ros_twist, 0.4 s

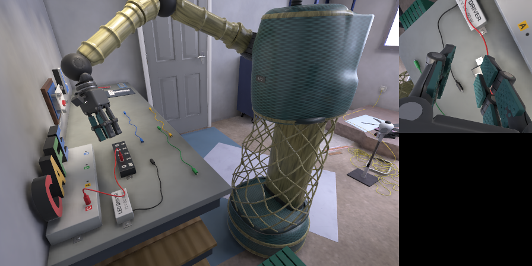R 886 31 209, -19 37 -91, 65 -64 -40, 39. Base. Camera 865 716 516, -38 -80 -46, -90 44 -2

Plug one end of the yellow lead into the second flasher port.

twist: {linear: {x: -0.162, y: -0.155, z: 0.016}, angular: {x: 0.11, y: 0.75, z: -0.80}}
gripper: {position: 0.039}
cmd_vel: {linear: {x: 0.000, y: 0.000}, angular: {z: 0.000}}
